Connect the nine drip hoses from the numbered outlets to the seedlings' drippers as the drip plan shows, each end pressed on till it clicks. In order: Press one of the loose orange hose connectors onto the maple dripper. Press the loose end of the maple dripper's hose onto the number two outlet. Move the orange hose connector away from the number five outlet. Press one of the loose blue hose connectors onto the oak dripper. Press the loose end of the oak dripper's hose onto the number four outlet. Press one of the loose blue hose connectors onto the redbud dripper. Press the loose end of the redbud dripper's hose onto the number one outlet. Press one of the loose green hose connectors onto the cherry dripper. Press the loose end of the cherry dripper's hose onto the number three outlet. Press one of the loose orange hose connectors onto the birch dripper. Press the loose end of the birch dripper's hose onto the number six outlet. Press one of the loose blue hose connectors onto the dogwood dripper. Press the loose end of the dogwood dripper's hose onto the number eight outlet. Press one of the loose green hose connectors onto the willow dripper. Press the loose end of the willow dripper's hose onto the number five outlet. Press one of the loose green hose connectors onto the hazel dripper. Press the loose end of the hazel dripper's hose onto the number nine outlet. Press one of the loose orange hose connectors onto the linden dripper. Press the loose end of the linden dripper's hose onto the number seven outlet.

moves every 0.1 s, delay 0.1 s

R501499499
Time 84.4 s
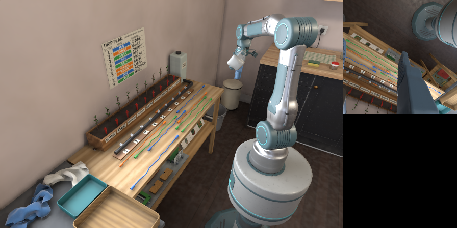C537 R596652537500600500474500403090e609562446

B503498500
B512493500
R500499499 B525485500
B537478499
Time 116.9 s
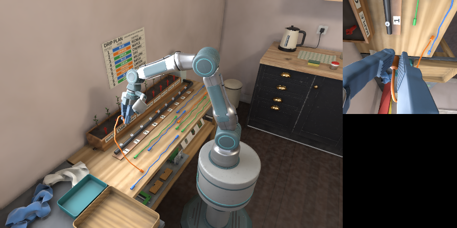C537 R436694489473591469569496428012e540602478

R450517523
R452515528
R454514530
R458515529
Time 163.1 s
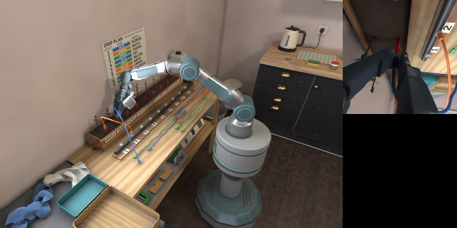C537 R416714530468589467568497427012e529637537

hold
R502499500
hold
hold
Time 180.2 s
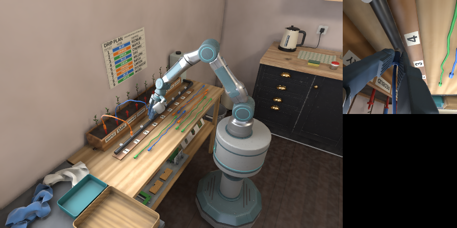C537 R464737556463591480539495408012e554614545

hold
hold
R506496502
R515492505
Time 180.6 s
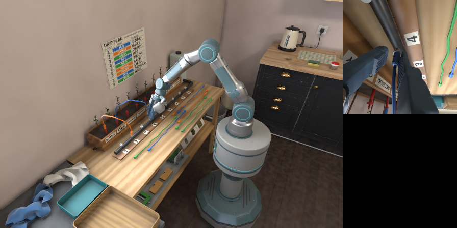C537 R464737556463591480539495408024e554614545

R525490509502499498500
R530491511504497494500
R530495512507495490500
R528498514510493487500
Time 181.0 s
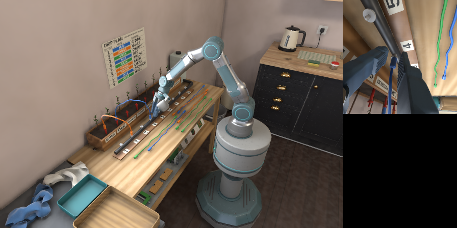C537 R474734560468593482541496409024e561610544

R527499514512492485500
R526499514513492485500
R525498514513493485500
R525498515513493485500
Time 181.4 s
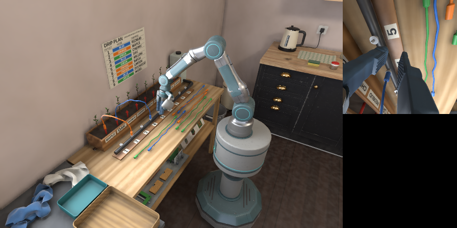C537 R485734566488599495550502414024e561609542

R525498515513492484500
R525498515513492484500
R524497514513492484500
R524497514513492485500
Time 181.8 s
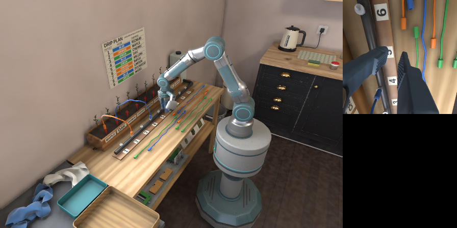C537 R493734571506599510559504419024e560610541

R524497514513492485500
R524497514513493485500
R524497514513493484500
R523496514513492484500
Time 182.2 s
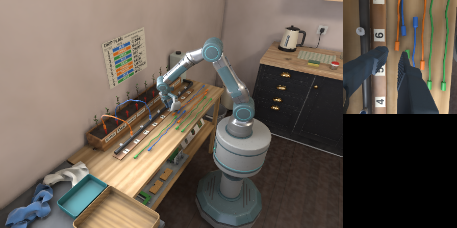C537 R503733577524593528568505427024e557611539

R524496514513492484500
R524496514513492485500
R524496514513492485500
R524495515513493485500
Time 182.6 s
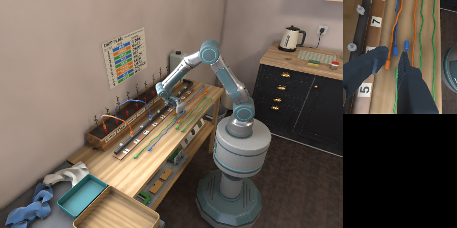C537 R513731583540577549577501437024e552614537

R524497515513493485500
R524500514513492485500
R521509512512493486500
R517518509510494488500
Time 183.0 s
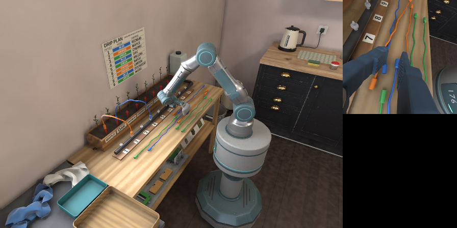C537 R523731589548558566583494445024e546618536

R512523506508495491500
R508522502505497494500
R504515500503499497500
R502507500
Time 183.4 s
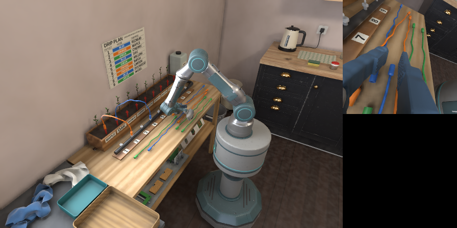C537 R527740591549546574585490449024e538626536

R501501500500500500500
hold
R500499500499500500494
R501502500
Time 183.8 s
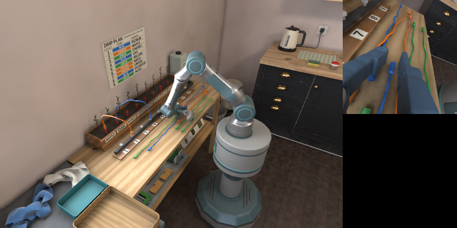C537 R527742591550544574585490449024e536628536

R502507500
R502511500
R502512500
R502509500
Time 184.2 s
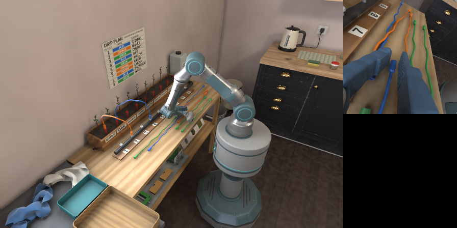C537 R527745592550545574585489449018e534630537

R502508499
hold
R499506501499500499484
hold
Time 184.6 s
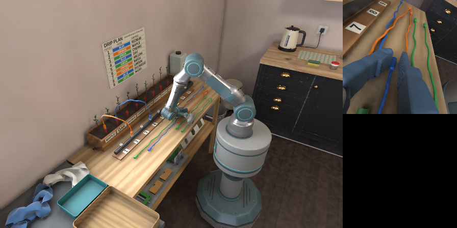C537 R528747591550545574585491448016e533631537

hold
hold
hold
hold
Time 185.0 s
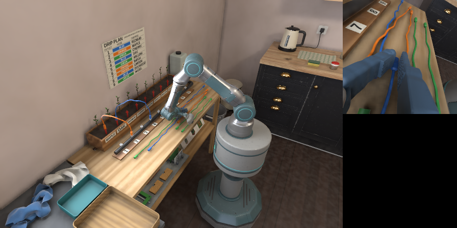C537 R528747591550544574585490448010e533632537

hold
R501499500500500500500
hold
hold
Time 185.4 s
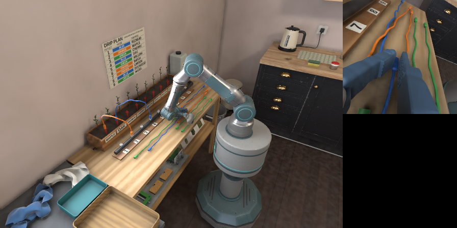C537 R528747591550544574585490448010e533631537

hold
R501499500
hold
hold
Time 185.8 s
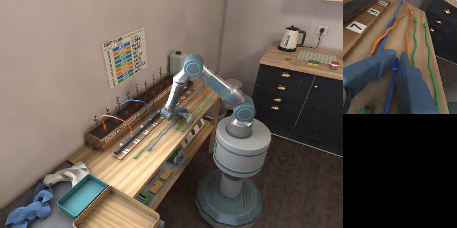C537 R528747591550544574585490448010e533631537

hold
hold
R501500500500500500515
hold
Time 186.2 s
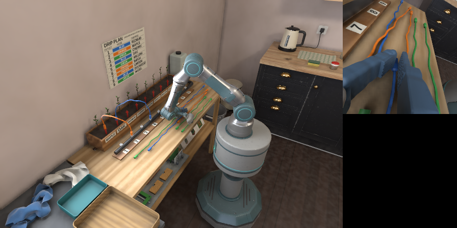C537 R528747592551544574585490448008e533631537

hold
hold
hold
hold
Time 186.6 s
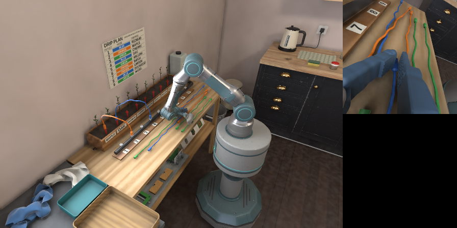C537 R528746591551544574585490448019e533631537

R500501501
R500499501
R500496501498499499500
R500493501
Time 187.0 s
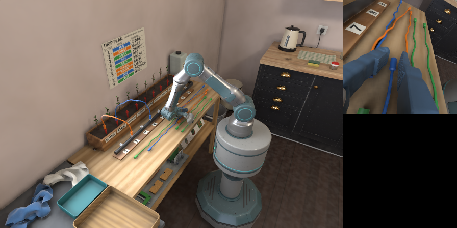C537 R528746591550544574585491448023e534630537

R501489500499499499500
R502490500
hold
hold
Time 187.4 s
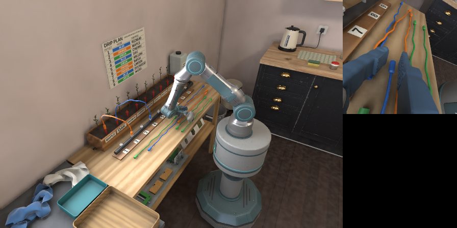C537 R528743591550545574586489449024e536628536

hold
hold
hold
hold
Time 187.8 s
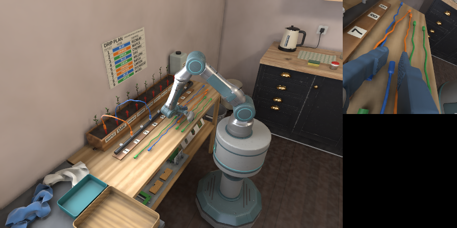C537 R528743592550545574585489449024e536628536

hold
hold
hold
R500502500501497500494
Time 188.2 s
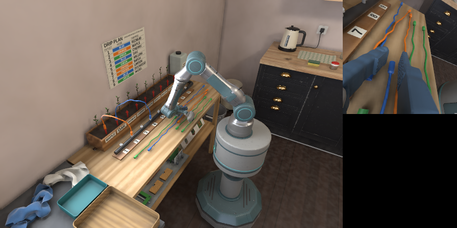C537 R528743592550545574585489449024e536628536

R499505500501494500500
R500508499501495500500
R501510500
R501509500
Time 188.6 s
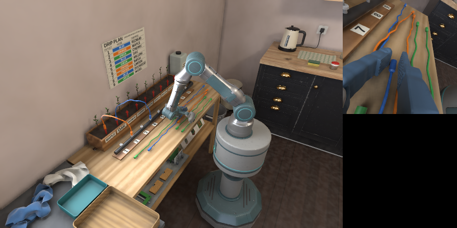C537 R527746591546544577588489454018e534630535

R501506500
R501504499
hold
R499501501500500500484
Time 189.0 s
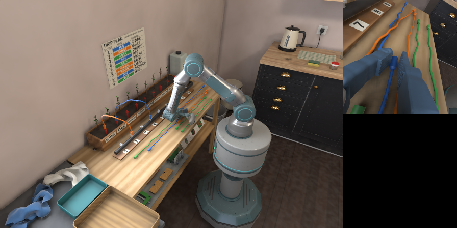C537 R528748591545544578588490454016e533631535

R499501501
hold
hold
hold
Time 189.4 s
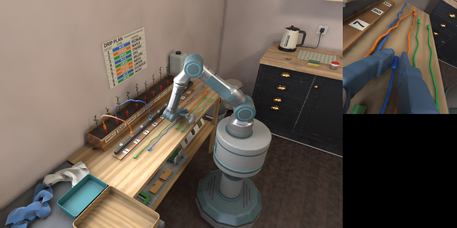C537 R528748591546543578588490454013e533632535

hold
hold
R500501501
hold
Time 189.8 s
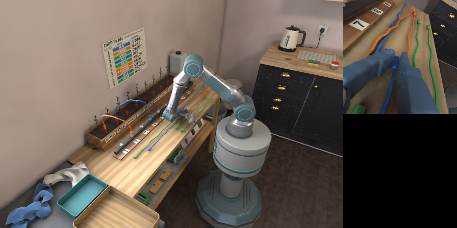C537 R528748591546543578588489454012e532632535

hold
hold
R499491501499500501500
R495482500498500502500
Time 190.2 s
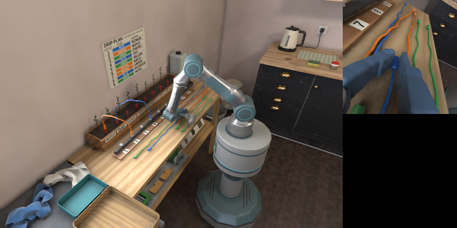C537 R528748591546543578588489454012e533631535

R484473498494501505500
R471470496490503508500
R460470495487505511500
R456473494485505512500
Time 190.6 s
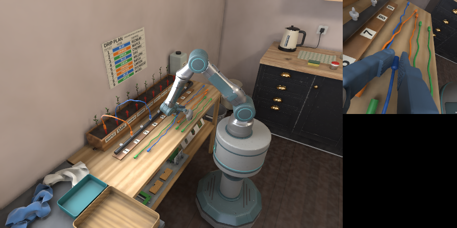C537 R521739591544552573588491453012e540623535

R455474494485504513500
R456474494485504513500
R456474494485505513500
R456475494485505513500
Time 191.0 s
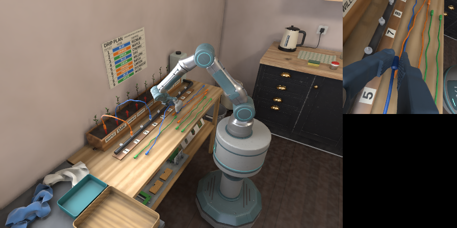C537 R501727588537575555585496448012e548617538

R455474494485505513500
R456474494485504513500
R455474493485504513500
R455474493485505513500
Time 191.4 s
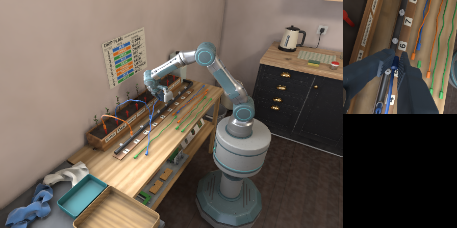C537 R484718586527589537582499443012e549617540

R453475492484505513500
R453477492484505513500
R452481491485505513500
R452486488485505513500
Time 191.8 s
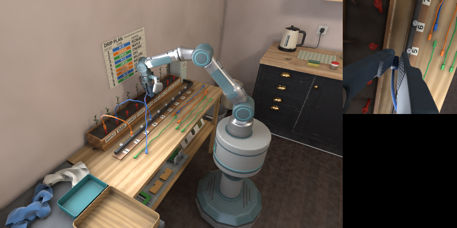C537 R462706582510599513578500437012e544623546

R455493481484505513500
R459498474484505513500
R465500465484505513500
R468501459485505513500
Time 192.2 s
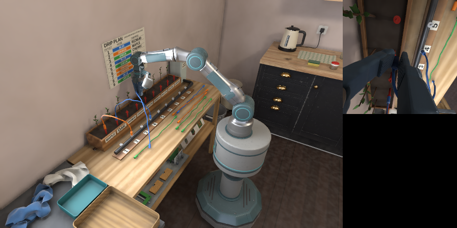C537 R446704576495600494574499433012e539628549

R472503456485505513500
R475506457485505512500
R480512464487504510500
R486518473490503508500
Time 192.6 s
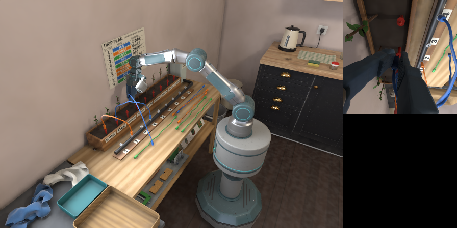C537 R432705557475593473569497428012e538628547

R492521484494502505500
R497520492497501502500
R501514496
hold
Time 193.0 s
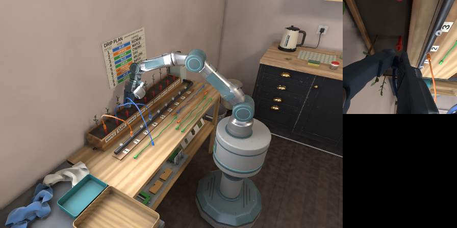C537 R429713552469589467568496427012e537630546

hold
hold
hold
hold
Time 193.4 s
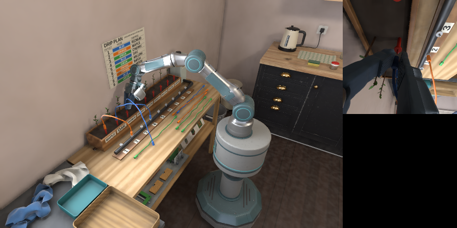C537 R429713552469589467568496427012e537630546

hold
hold
hold
hold
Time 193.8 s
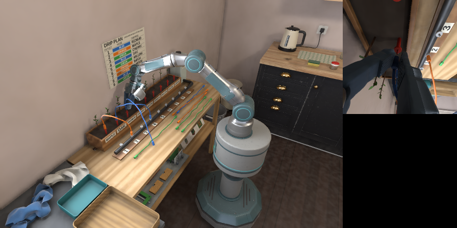C537 R429713551469589467568496427012e537630546

R502500500
R502501500500500499500
R502503500501501498500
R502504500501500498500
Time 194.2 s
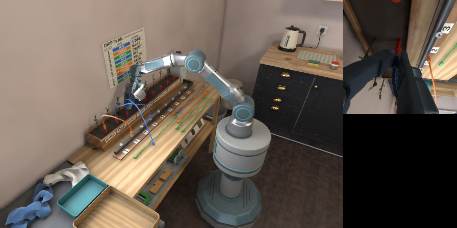C537 R429714552470589467568495427012e536630546

R501505500501500499500
R501505500
R501505499
R501504499
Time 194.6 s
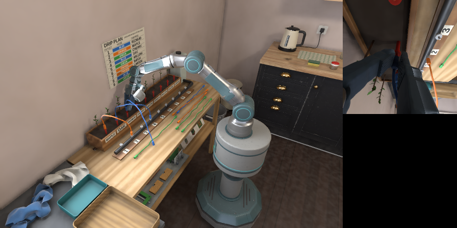C537 R429717552471590468568495427012e535631546

R501505501
R501506501
R501507501
R501508500
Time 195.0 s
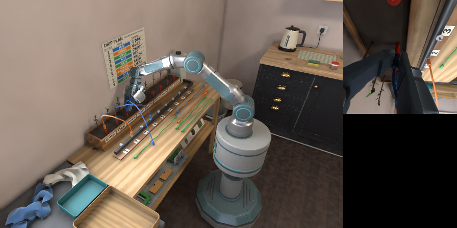C537 R429718551471590467568495427012e535631546

R501509500
R502510500
R502510501
R502512501
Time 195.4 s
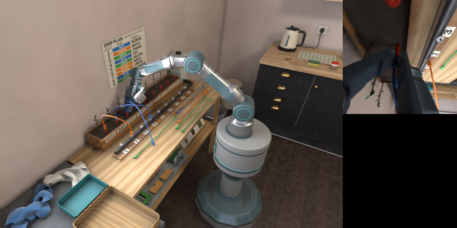C537 R429719551470590468568496427012e535632547

R501499500500500499500
hold
hold
hold
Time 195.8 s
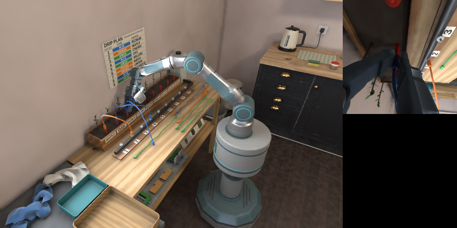C537 R429719551471590467568495427012e535632546

hold
hold
R501498501501500499500
R501497501
hold
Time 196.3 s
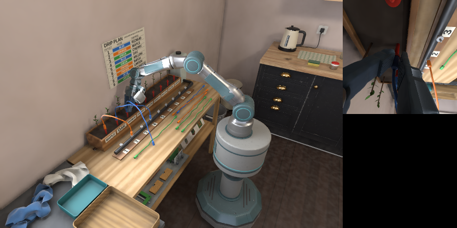C537 R429719551472590468568495427012e535632546

hold
R501497501500500500514
R501497501500500500512
hold
hold
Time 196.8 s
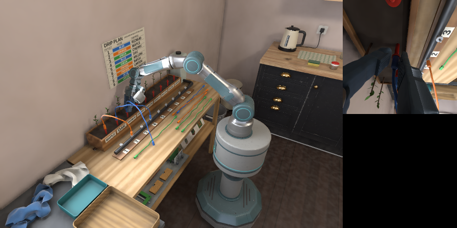C537 R429719551472591468568495427026e535632546

R501497500
hold
R505496503
R511493509
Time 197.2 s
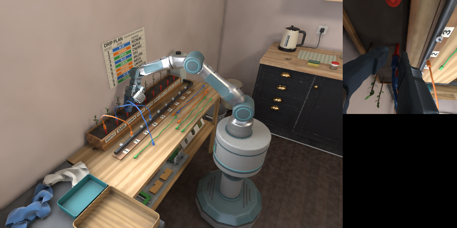C537 R430719552472591468568495427024e535631546

R516486514499501500500
R515476516499502500500
R509464517499503499500
R502453517499504498500
